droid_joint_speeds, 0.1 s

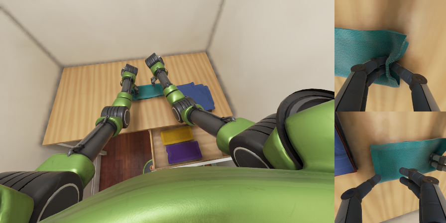R joints -16 38 61 -27 -100 -76, 686 -69 905, 10 24 -97, -1 97 24, 40, tips 0 -29 146, 12 28 147, -12 28 147. L joints -12 41 44 -31 -89 -78, 692 127 842, 3 -16 -99, 4 99 -16, 3, tips 0 8 146, 12 -13 146, -12 -12 147. Torso joints 658. Base. Head -12 64. Camera 95 -13 1642, 43 -9 -90, -21 -98 0

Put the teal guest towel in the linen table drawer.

[-0.06, 0.13, -0.35, -0.08, -0.02, 0.14, 0.68, 0.000, 0.000, 0.000, 0.000, 0.000, 0.000, 0.000, 0.000, 0.000, 0.03, -0.07, 0.17, 0.00, -0.07, -0.08, 1.00, 0.000, 0.000, 0.000, 0.000, 0.000, 0.000, 0.000, 0.000, 0.000, 0.000, 0.000, 0.000, 0.00, 0.00, 0.00]
